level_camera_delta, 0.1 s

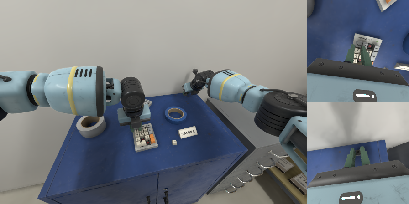R 216 414 632, -17 78 60, 96 0 27, 17. L -74 389 314, -5 99 16, 97 1 26, 19. Base. Camera 436, 0 62 79, 100 0 0

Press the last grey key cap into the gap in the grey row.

R500500500500500500498 L500499500 B500500500
